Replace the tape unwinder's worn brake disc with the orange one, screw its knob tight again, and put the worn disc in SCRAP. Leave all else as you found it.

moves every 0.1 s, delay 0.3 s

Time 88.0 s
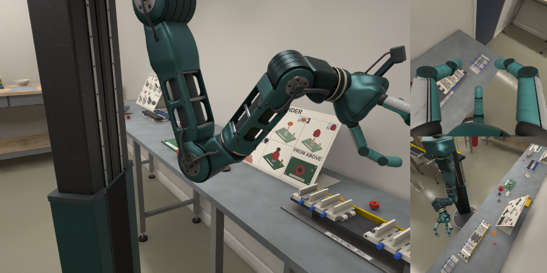C517 R589539373576557469443534425071t500456653i538522653m462522652e498560404

R499500498
hold
hold
hold
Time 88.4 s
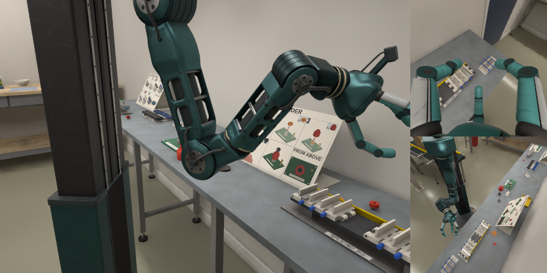C517 R592539382578557474448534421071t500456653i538522653m462522652e499560407

hold
hold
R502506510502499500500
R505512522505499501500
R508519534508498501500
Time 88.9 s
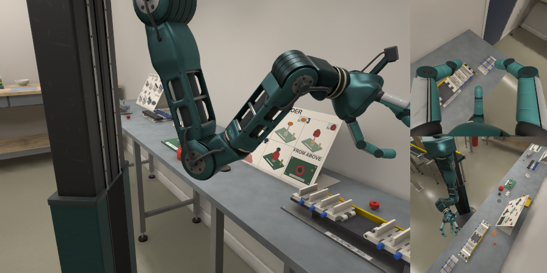C517 R592539382578557474448534422071t500456653i538522653m462522652e499560407

R510523542510497501500
R510526547511497501500
R510526547511498502500
R510525547510498503500
